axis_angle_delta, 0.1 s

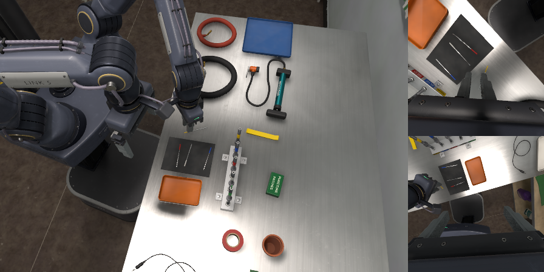R 415 -162 337, 0 0 -100, 0 -100 0, 110. L 444 14 97, -2 -10 -99, -76 64 -5, 18. Camera 679 -419 939, -18 44 -88, 93 37 -1

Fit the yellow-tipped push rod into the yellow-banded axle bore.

right position: 0.0 0.0 0.0; rotation: -0.27 -0.96 -0.04 0.1
left position: -1.4 1.7 -2.8; rotation: 0.39 -0.11 -0.91 11.2
